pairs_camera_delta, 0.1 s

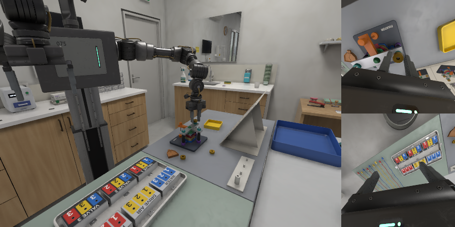R -340 -58 428, 3 94 33, 80 -22 55, 110. L 151 39 932, 3 94 33, 93 -15 34, 34. Camera 465, -3 -94 -33

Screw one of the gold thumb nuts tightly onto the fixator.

R: position x=+0 y=+0 z=+0 | L: position x=+0 y=+0 z=+0 rotation rx=-0.9 ry=-28.6 rz=-10.1
